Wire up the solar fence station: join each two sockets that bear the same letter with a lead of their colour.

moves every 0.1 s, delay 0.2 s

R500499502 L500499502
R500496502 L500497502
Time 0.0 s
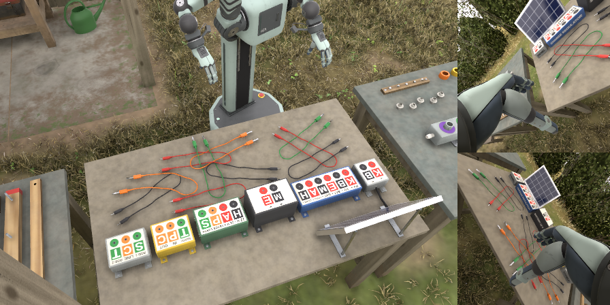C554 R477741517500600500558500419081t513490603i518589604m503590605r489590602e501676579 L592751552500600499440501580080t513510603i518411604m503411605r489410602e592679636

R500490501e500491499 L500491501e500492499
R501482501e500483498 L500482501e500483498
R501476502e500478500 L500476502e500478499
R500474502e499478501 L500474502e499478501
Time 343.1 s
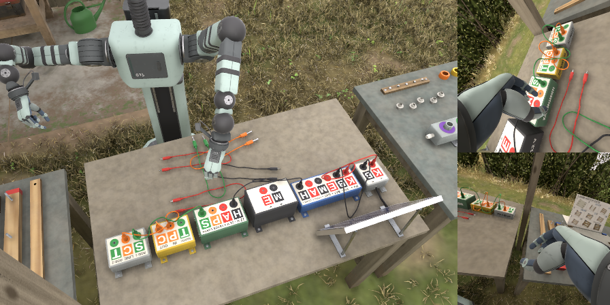C554 R330748457554584497495500400014t512521604i513558605m506536562r492534555e292738536 L477761412487598512519491598014t512480604i513442605m505463563r491466555e500675491

L457504493499488514500
L457505493499488514500
L458505494498488514500
L458507494497488514500
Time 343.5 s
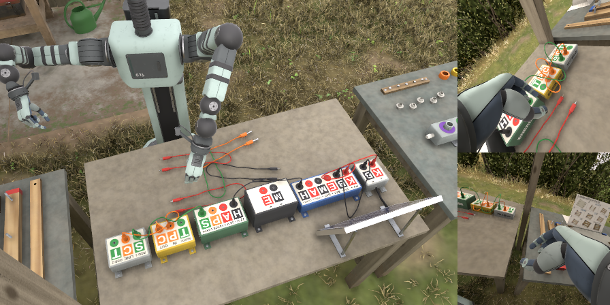C554 R330748457554584497495500400014t512521604i513558605m506536562r492534555e292738536 L457763409465594507502494600014t512480604i513442605m505463563r491466555e498678486

L457508494497489514500
L457510493496489514500e489518481
L458512493496488514500
L460515494495488513500
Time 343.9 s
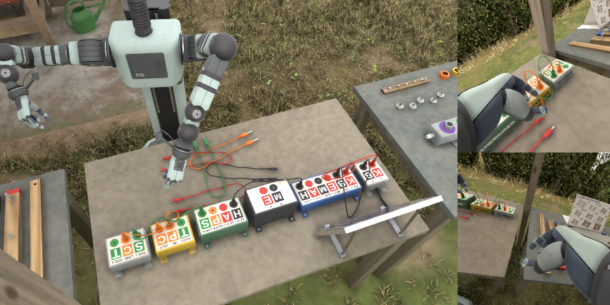C554 R330748457554584497495500400014t512521604i513558605m506536562r492534555e292737536 L438766405447584495487497599014t512480604i513442605m505463563r491466555e493684479

L464517495495490512500
L474519497496492510500
L485516499497494507500
L495508500498497504500
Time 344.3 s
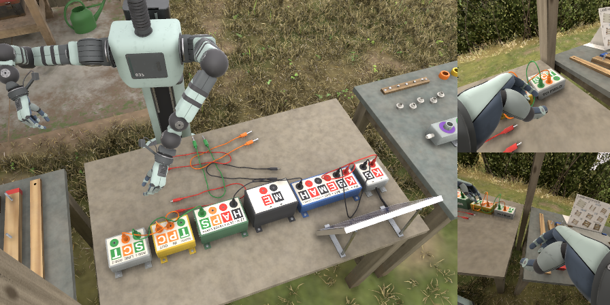C554 R329748457554584497495500400014t512521604i513558605m506536562r492534555e292737536 L422774402434573481472499596014t512480604i513442605m505463563r491466555e486693471

hold
hold
hold
hold
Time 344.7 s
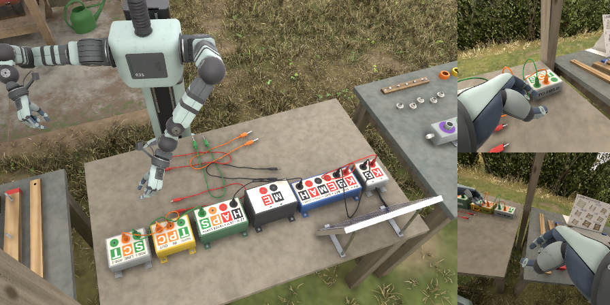C554 R330748457554584497495500400014t512521604i513558605m506536562r492534555e292737536 L420776401432570478470500595014t512480604i513442605m505463563r491466555e485696470

hold
L502499501
hold
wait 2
L501500501 B499503500
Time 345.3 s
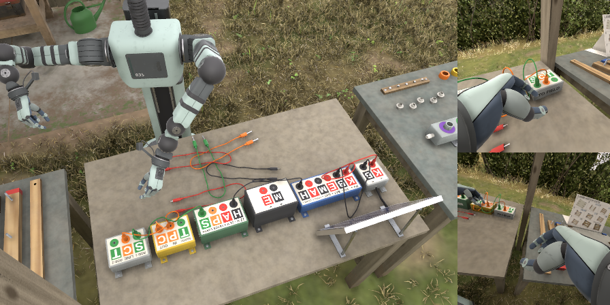C554 R330748457554584497495500400014t512521604i513558605m506536562r492534555e292737536 L420776401432570479470500595014t512480604i513442605m505463563r491466555e485696470

B497513500
B493529499
B489543499
L508498503 B487551499
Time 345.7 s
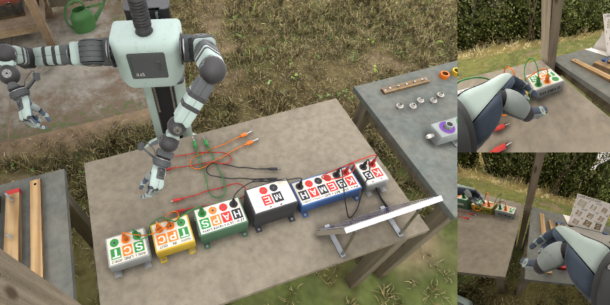C554 R333748458555584498495501400014t512521604i513558605m506536562r492534555e297737538 L424776403433571479470500595014t512480604i513442605m505463563r491466555e491696472

B487555499
B487552499
B489543499
L496500500500500499500 B492530499
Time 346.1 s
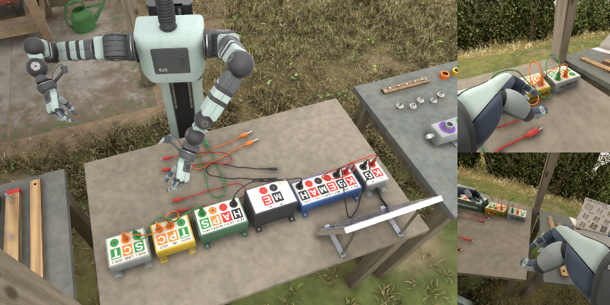C554 R358747467554584497494500400014t512521604i513558605m506536562r492534555e320737545 L449776411432570479470500595014t512480604i513442605m505463563r491466555e513696479

B497515499
hold
hold
hold
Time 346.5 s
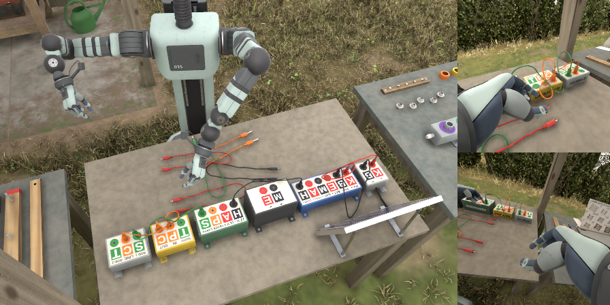C554 R366747469554584497494500400014t512521604i513558605m506536562r492534555e328737548 L456776413432570479470500595014t512480604i513442605m505463563r491466555e521696481

hold
hold
hold
hold
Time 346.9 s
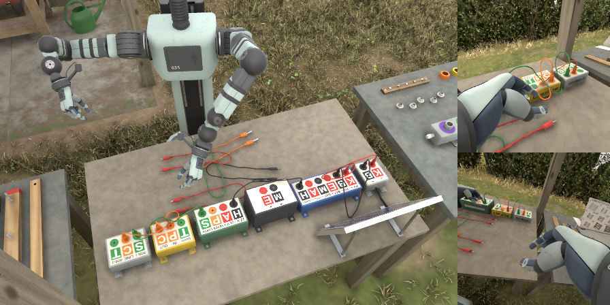C554 R365748469554584497494500400014t512521604i513558605m506536562r492534555e327737548 L455776413432571479470500595014t512480604i513442605m505463563r491466555e521695481

hold
hold
L501516502
L501533504
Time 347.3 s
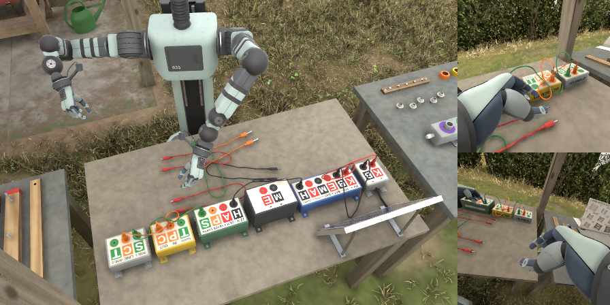C554 R365748469554584497494500400014t512521604i513558605m506536562r492534555e328737548 L455776413432571479470500595014t512480604i513442605m505463563r491466555e520696481

L500543503
L498544502
L497539502
L497529502
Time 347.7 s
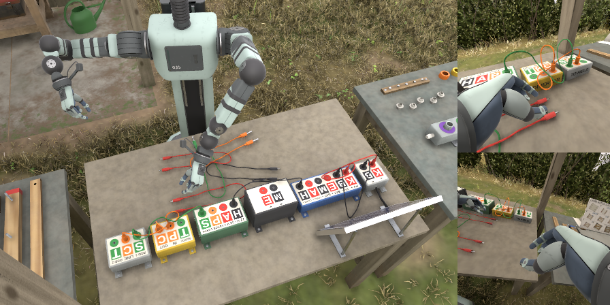C554 R365748469554584497494500400014t512521604i513558605m506536562r492534555e328737548 L455793413432571479470500595014t512480604i513442605m505463563r491466555e518708476

L499515501
hold
hold
hold
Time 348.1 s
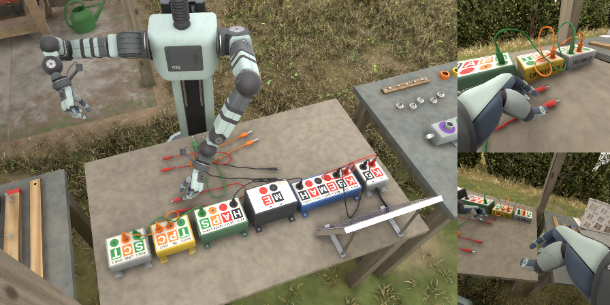C554 R365748469554584497494500400014t512521604i513558605m506536562r492534555e328737548 L454801413432570479470500595014t512480604i513442605m505463563r491466555e516714475

L498504500t500503500i500497500
L494508499
L492510499
L493509499500499500500
L495508500
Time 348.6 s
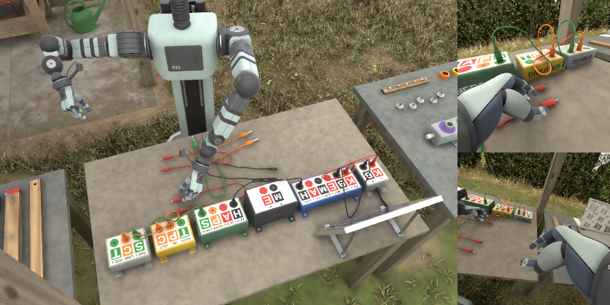C554 R365748469554584497494500400014t512521604i513558605m506536562r492534555e328737548 L452803413432571479470500595018t512482604i513439605m505463563r491466555e513717474

L497507500
L498507500
L499506500
L500503501
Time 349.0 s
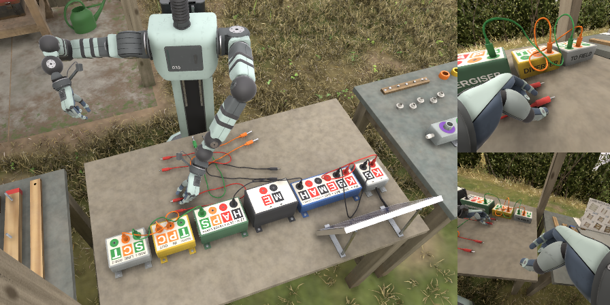C554 R365748469554584497494500400014t512521604i513558605m506536562r492534555e328737548 L449807412432571479469500595019t512483604i513439605m505463563r491466555e511721473

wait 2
L501502501t499498500
Lt499495500i500503500
L501502501500500499500
Lt499495500i500503500
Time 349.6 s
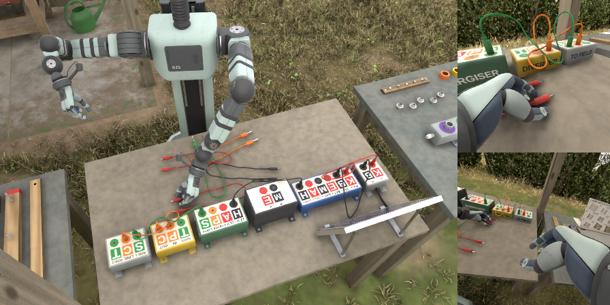C554 R365748469554584497494500400014t512521604i513558605m506536562r492534555e328737548 L449808412432570478469500595018t514482604i513439605m505463563r491466555e511721473

Lt499495500i500504500
L501502502500500500500
Lt498495500i499504500
Lt498495500i499504500
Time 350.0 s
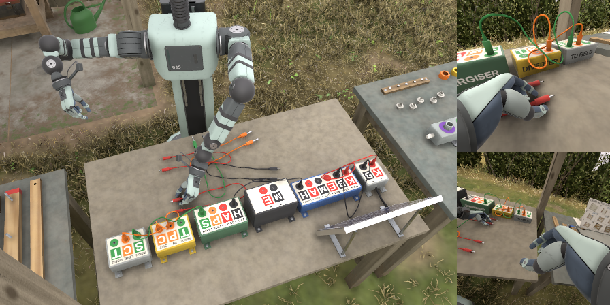C554 R365748469554584497494500400014t512521604i513558605m506536562r492534555e328737548 L449808412433571478469500595012t514478605i513441605m505463563r491466555e511721473

Lt498495500
Lt499494500i500505500
Lt499494500i501506500
Lt499494500i501506500
